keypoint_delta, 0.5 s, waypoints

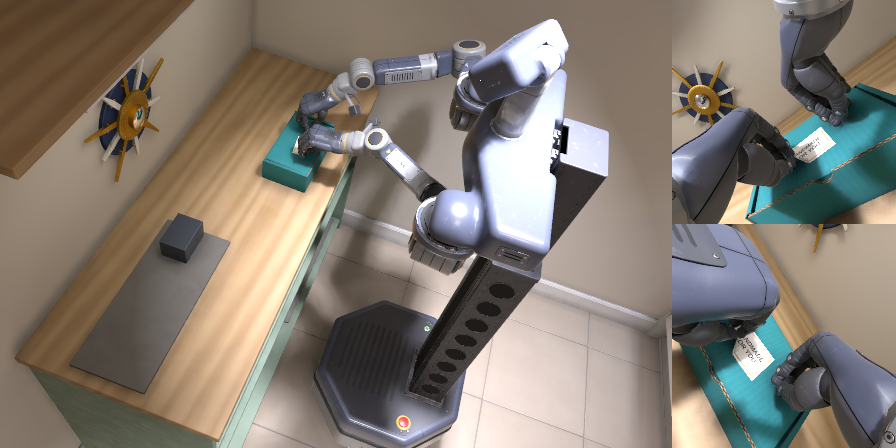R 87 1150 1247, -7 100 6, -98 -6 -16, 0, tips 12 43 123, 23 49 125, 4 52 125, -12 51 122, -28 53 110. L 82 1145 1154, -46 88 16, 82 48 -31, 0, tips 16 -41 124, 20 -53 125, 4 -51 124, -12 -48 122, -27 -50 109. Base. Camera 1234, 11 78 61, 99 -14 0

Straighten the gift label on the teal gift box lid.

R500505500502500500502500500t502501500i500501500m500499500r500500500l500500500 L512493502481491504483488504t500484493i500509496m500503499r500500500l500500500 B500500500
